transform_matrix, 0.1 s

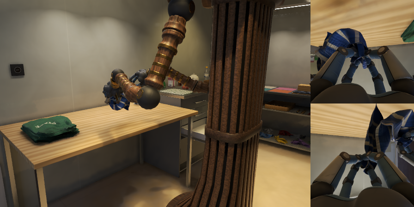R 683 56 1084, 83 22 -52, 18 77 61, 0, tips 0 -8 175, 11 -1 176, 0 11 176, -11 -1 176. L 695 244 1000, 70 -26 -67, -20 83 -53, 8, tips 0 14 174, 13 0 172, 0 -14 172, -9 4 171. Base. Camera -596 1129 1319, 68 -70 -22, -72 -69 0
right matrix: -0.535 0.178 0.826 0.683 0.594 0.774 0.218 0.056 -0.601 0.607 -0.520 1.084; gripper: 0.000; thumb: 0.000 -0.008 0.175; index: 0.011 -0.001 0.176; middle: 0.000 0.011 0.176; ring: -0.011 -0.001 0.176
left matrix: -0.690 -0.201 0.695 0.695 -0.501 0.825 -0.259 0.244 -0.522 -0.527 -0.670 1.000; gripper: 0.008; thumb: 0.000 0.014 0.174; index: 0.013 0.000 0.172; middle: 0.000 -0.014 0.172; ring: -0.009 0.004 0.171
base: 0.000 0.000 0.000

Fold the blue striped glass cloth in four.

right matrix: -0.536 0.178 0.826 0.683 0.594 0.774 0.218 0.056 -0.600 0.607 -0.520 1.084; thumb: 0.000 0.015 0.157; index: -0.026 0.000 0.145; middle: 0.000 -0.027 0.144; ring: 0.027 0.000 0.144
left matrix: -0.690 -0.201 0.695 0.696 -0.501 0.826 -0.259 0.242 -0.522 -0.527 -0.670 1.000; gripper: 0.000; thumb: 0.000 -0.007 0.159; index: -0.017 0.000 0.150; middle: 0.000 0.016 0.150; ring: 0.016 0.000 0.150
